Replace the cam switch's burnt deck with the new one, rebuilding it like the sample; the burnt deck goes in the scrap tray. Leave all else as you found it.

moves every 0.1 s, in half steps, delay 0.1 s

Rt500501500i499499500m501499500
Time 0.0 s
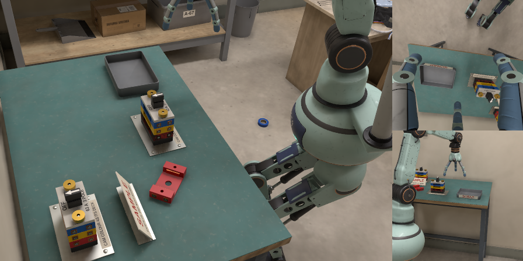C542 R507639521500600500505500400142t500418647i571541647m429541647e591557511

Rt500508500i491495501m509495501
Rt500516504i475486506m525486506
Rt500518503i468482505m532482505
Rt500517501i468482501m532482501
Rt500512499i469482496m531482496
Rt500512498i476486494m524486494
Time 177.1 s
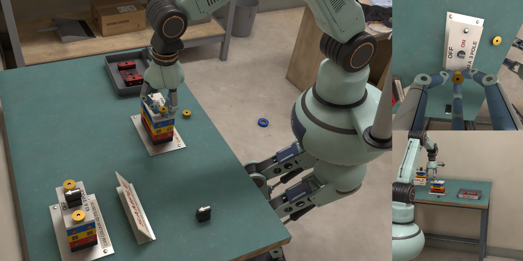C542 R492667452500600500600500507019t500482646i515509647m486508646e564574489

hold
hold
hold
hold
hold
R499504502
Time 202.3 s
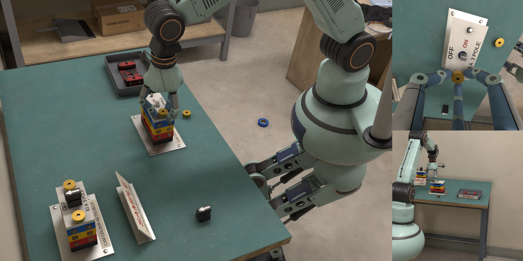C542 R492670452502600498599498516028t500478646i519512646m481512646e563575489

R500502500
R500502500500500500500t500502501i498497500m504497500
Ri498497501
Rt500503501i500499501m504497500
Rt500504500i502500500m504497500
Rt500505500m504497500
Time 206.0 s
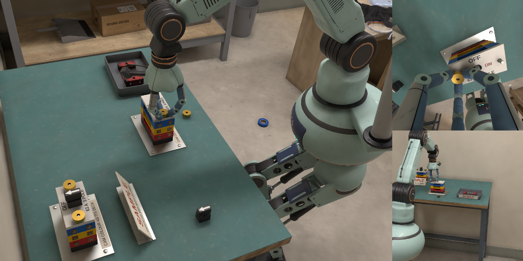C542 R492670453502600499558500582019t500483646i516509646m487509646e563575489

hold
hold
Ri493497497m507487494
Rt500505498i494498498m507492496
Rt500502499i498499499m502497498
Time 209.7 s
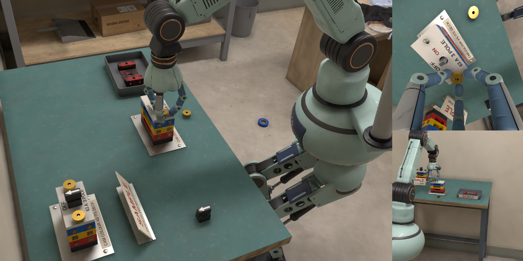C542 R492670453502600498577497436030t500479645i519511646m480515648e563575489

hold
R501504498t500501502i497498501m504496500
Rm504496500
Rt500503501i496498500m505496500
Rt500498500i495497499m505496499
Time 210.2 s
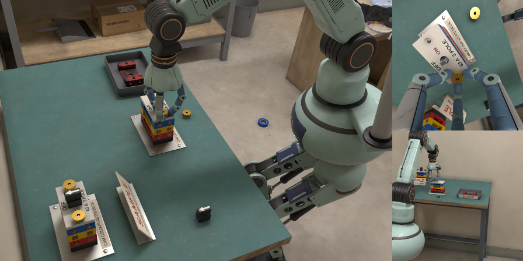C542 R492670453502600499577498436024t500480647i517510647m483510647e563575489

R501506498i499499500m505497500
Rt500501500i498499499m502499499
Rt500506498i494498497m505498497
Rt500509497i490495495m509495495
R500506500498510499500t500510497i488493494m511493494
R501504498501550498500t500508497
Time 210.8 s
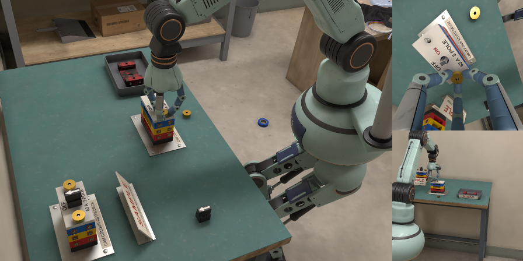C542 R492670453502600499577498436020t500481646i516509646m486509647e563575489

R501504498504594497500t500508497
R501504498504616497500i489494495m509492495
R502504501502620496500i489495495m506489495
R502504501501620498500
R502506501504622497500
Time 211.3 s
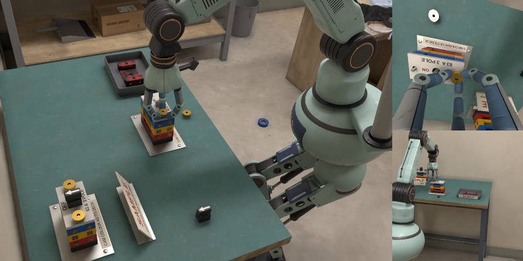C542 R492670453502600498488498401018t500481646i515508646m488509646e563575489

R503506499504620497500
R503506499502622496500
R504504500502622496500
R504504500502622496500
R505506498504620497500i490495495m506489495
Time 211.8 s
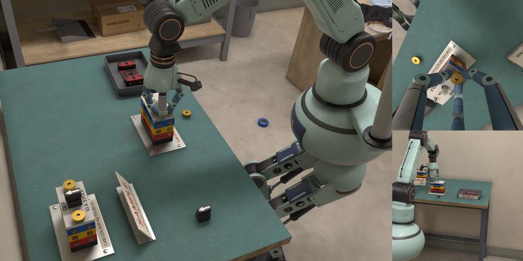C542 R491670453502600498406501466018t500481646i514508646m487510646e563575489

R505506498504620497500m506488495
R504506497502622496500
R504506497502624496500t500509497i491495496
R505506498502622496500m507487495
R504506495502620496500
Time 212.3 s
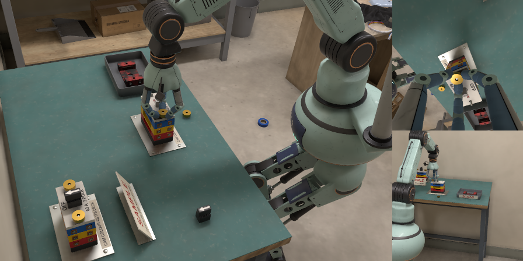C542 R492670453502600499420502560018t500482646i514508646m486510646e563576489

R504506495504622497500
R504506495504622497500
R504506495502620496500
R503506495501620498500t500508496i491496496m507486494
R503506495504622497500
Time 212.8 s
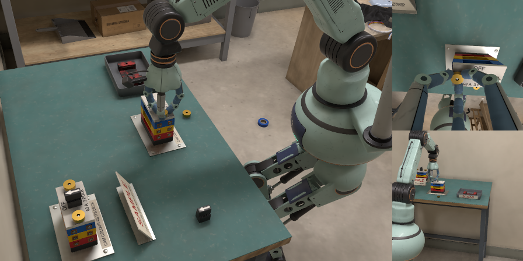C542 R492670453502600498516501599018t500482646i515508646m487510646e563575489

R503506495504614497500
R500506496501574498500i488499495
Rt500507497i485500495m509491495
hold
Ri484502495m510493495
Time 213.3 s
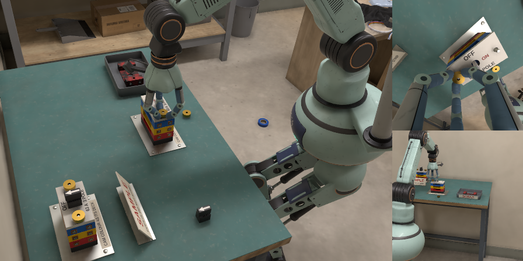C542 R492670453502600499572500569019t500483646i517506646m484506646e563575489

Rt500505498i490498497m508495496
Rt500502499i496500499m503498499
Rt500499500i501500500m499500500
Rt500497500i503502500m497501500
Rt500495500i505503500m495502500
Rt500493501i505506501m494505500
Rt500493501i505508501m496505500
Rt500493501i505509501
R501504503t500494501i505509502m500502500
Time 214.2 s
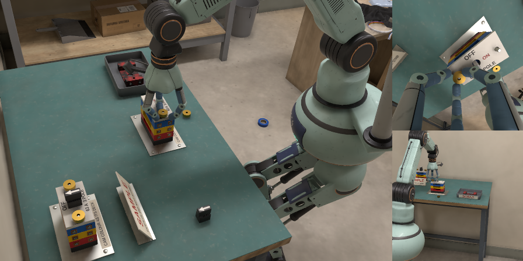C542 R492670452502600499572500569029t500477646i520507645m478510646e563575489

R501492503i505510502
R501476503t500502500i505511502
R502464505498496499500i503506501
R504462506500486500500t500503500i499498500
R506476514499462502500i498495500
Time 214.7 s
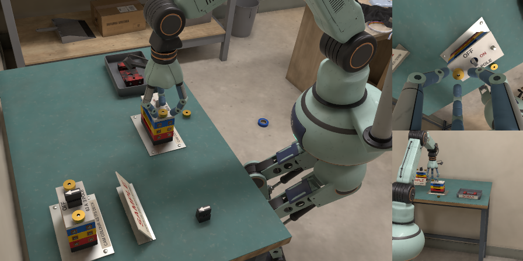C542 R492666453502600498571500570038t500474647i524518647m478512646e564574489

R511492523499438502500
R516500532497418501500i498498500
R520500536497406501500
R519500538499404502500
R519500538499402502500
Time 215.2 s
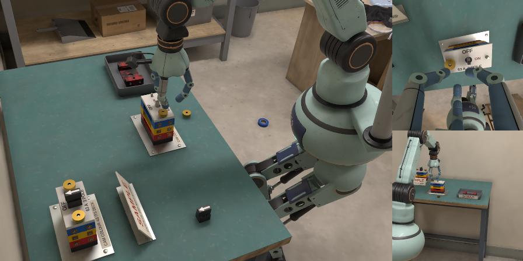C542 R496663459502600498519501598034t500475647i522513647m478512646e569570493

R519500538499402502500
R521500539499400502500
R521500539500400500500
R519500538500400500500
R518500537499402502500
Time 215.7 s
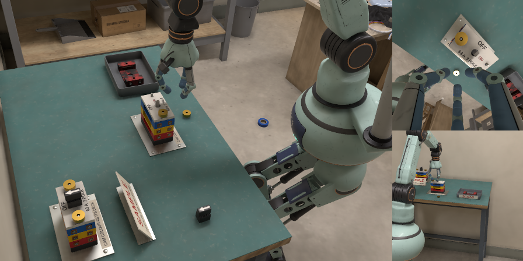C542 R502663471501600499427501568034t500475647i522513647m478512646e576564499

R518498535499402502500
R519502538502402501500
R518510535502406501500
R515534529500424500500
R512560521500444500500
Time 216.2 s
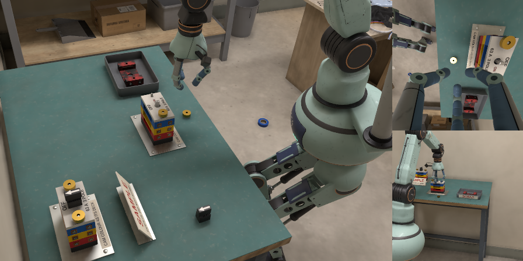C542 R507664481500600500401500487034t500475647i522513647m478512646e580562502

R507586512500468500500
R503596504500488500500
R500580500
R500552500502500501500
R502524501
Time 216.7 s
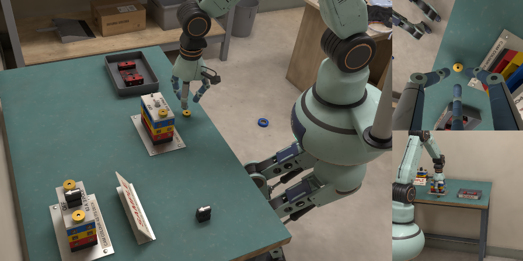C542 R508684483500600499405500467034t500475647i522513647m478512646e572566501

hold
R500500500
hold
hold
R501512498
R501524498
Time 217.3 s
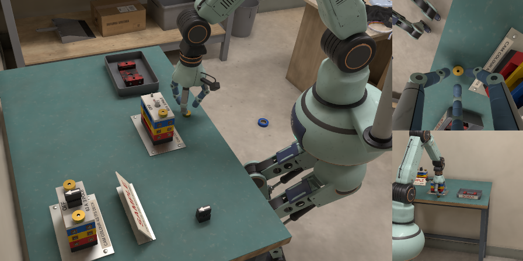C542 R508687483500600500405500467034t500475647i522513647m478512646e571568500

R501530498
R501528498498498499500
R501518498
R500506500500500500500
R500500500
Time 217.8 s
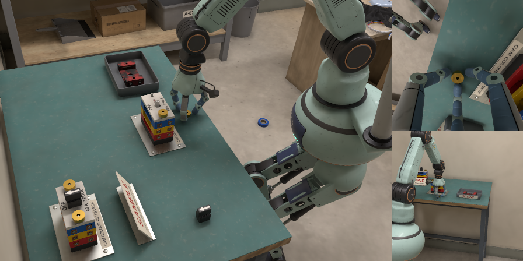C542 R508694482500600499406500467034t500475647i522513647m478512646e567570499

hold
Rt500505500i495497500m504498500
hold
Rt500505500i495497500m504498500
Rt500505500i495497500m504498500
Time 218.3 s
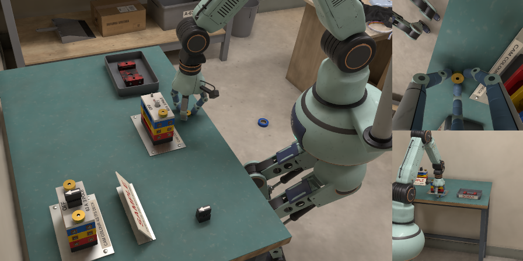C542 R508694482500600500406500467026t500479647i518511647m481511647e567570499

Rt500505500i495497500m504498500
Rt500500499i497498500m504498500
Rt500503499i496497498m503498499
Rt500506497i492495495m507496496
Rt500510496i488493493m510495494
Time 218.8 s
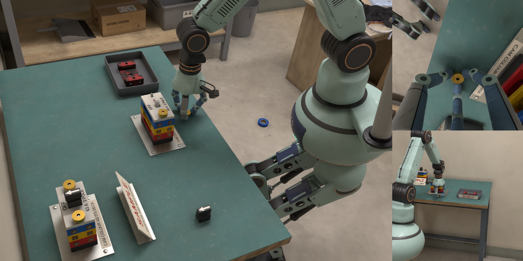C542 R508694482500600500406500467021t500481647i515509647m484509647e567570499

Rm511494494
Rm510495495
Rt500509496
Ri489493494
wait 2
R500484500
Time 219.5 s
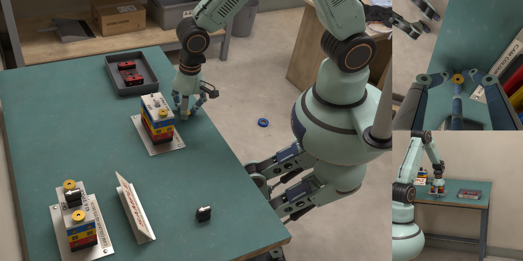C542 R508694482500600500406500467019t500483646i515509647m484508646e567570499

R500468500
R500448500
R498432499
R498414499500496500500
R496404498500488500500
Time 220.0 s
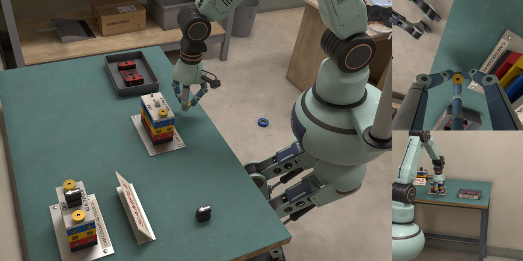C542 R508683482500600500406500467019t500483646i515509647m484508646e573566501

R489412495500468500500
R481436493501446498500
R474466490501426498500
R470488488500410500500
R471500486500404500500
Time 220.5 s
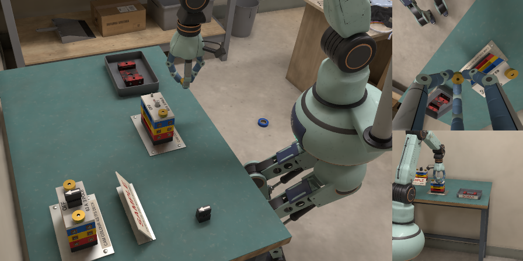C542 R504664481500600500425500434019t500483646i515509647m484508646e579563502

R471502486500404500500i489492494m511496495
R468502487500402500500
R470500488500402500500
R470500488500402500500
R468500487500402500500
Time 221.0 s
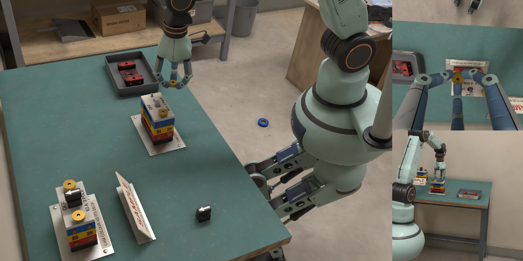C542 R496664477500600501505501400019t500483646i515509647m485509646e572567500

R468500487500402500500
R471500486498404499500
R471500486498404499500
R470500488499404502500
R474500490499416502500
